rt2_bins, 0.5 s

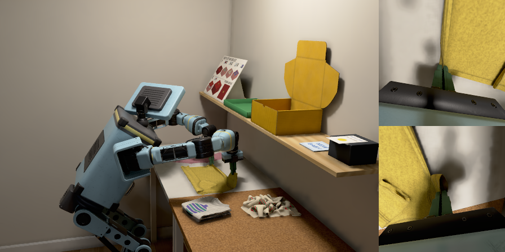R 639 -149 866, 11 -1 -99, 99 0 11, 3. L 592 104 836, 10 0 -99, -99 1 -10, 2. Base. Camera -86 -1941 1636, 24 94 -25, 97 -25 1

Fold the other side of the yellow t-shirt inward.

0 91 129 151 128 108 128 241 112 128 138 129 109 128 255 128 128 128
